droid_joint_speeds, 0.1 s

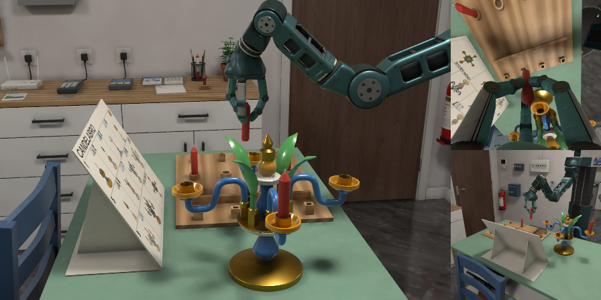R joints -20 59 74 -26 -100 -149, 640 155 247, 0 1 -100, -92 39 1, 12, tips 0 -11 151, 13 7 152, -15 8 152. Torso joints 716. Base. Camera 276 1297 571, 32 -89 -32, -94 -34 -1

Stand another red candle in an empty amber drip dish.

[-0.37, 0.10, 0.09, -0.08, -0.20, 0.03, 0.90, 0.000, 0.000, 0.000, 0.000, 0.000, 0.000, 0.000, 0.000, 0.000, 0.000, 0.000, 0.000, 0.00]
